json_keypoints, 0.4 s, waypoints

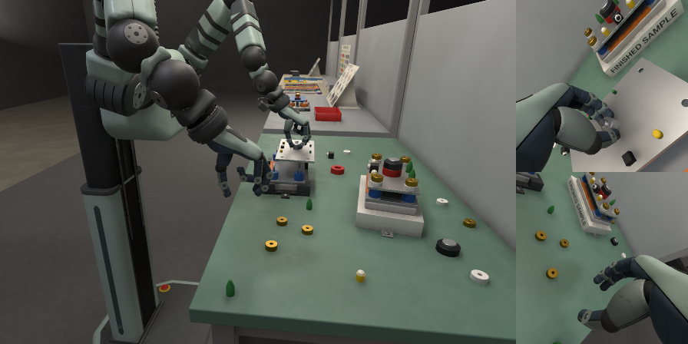R 373 -389 1017, 0 0 -100, 94 34 0, 38, tips 12 14 104, 20 64 105, 5 65 105, -8 34 55. L 462 52 969, 1 -1 -100, -100 1 -1, 13, tips 12 -26 104, 20 -52 105, 5 -52 104, -8 -36 47. Base. Camera 459 -885 1248, -11 92 -37, 99 12 1
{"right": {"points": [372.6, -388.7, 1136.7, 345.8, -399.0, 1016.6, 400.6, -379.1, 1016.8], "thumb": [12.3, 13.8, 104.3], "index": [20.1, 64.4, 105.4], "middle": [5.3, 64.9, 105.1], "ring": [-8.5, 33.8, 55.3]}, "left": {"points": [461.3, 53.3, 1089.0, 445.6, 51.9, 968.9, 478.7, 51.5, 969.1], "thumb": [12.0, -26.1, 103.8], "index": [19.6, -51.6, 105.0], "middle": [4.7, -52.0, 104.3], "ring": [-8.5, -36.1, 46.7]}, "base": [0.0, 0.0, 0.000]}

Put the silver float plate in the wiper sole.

{"right": {"points": [372.4, -388.5, 1136.8, 345.6, -399.0, 1016.7, 400.4, -379.0, 1016.9], "thumb": [12.4, 13.9, 104.4], "index": [20.0, 64.5, 105.4], "middle": [5.4, 64.9, 105.1], "ring": [-8.5, 34.1, 54.9]}, "left": {"points": [446.4, 52.6, 1086.9, 438.0, 51.1, 966.8, 458.3, 51.2, 967.1], "thumb": [13.0, -35.6, 100.8], "index": [19.6, -47.1, 104.0], "middle": [4.7, -47.0, 102.3], "ring": [-8.4, -35.5, 47.2]}, "base": [-0.2, -0.2, 0.000]}
